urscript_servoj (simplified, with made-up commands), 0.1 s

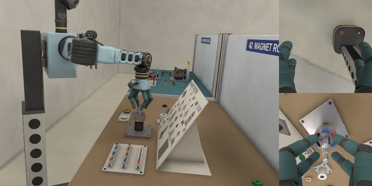R joints 73 100 -79 123 89 -83 -95, 343 -416 987, 0 0 -100, -48 88 0, 24, tips 19 -20 131, 19 20 131, -19 19 131, -19 -19 131. L joints 93 99 -79 136 -80 100 -52, 310 350 1076, 0 0 -100, 0 -100 0, 112, tips 19 66 131, 19 -66 131, -19 -66 131, -19 66 131. Torso joints 744. Base. Camera -156 -1408 1314, 43 87 -23, 90 -43 5
right: servoj([1.2746, 1.7443, -1.3850, 2.1522, 1.5520, -1.4500, -1.6537])
right: rq_move(200)
right: set_thumb([0.019, -0.020, 0.131])
right: set_index([0.019, 0.020, 0.131])
right: set_middle([-0.019, 0.019, 0.131])
right: set_ring([-0.019, -0.019, 0.131])
left: servoj([1.6260, 1.7226, -1.3740, 2.3700, -1.3962, 1.7518, -0.9083])
left: rq_move(0)
left: set_thumb([0.019, 0.066, 0.131])
left: set_index([0.019, -0.066, 0.131])
left: set_middle([-0.019, -0.066, 0.131])
left: set_ring([-0.019, 0.066, 0.131])
set_torso([0.744])
set_base([0.000, 0.000, 0.0000])

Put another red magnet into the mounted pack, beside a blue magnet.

right: servoj([1.3408, 1.7653, -1.2829, 2.1469, 1.6398, -1.5954, -1.6350])
right: set_ring([-0.019, -0.020, 0.131])
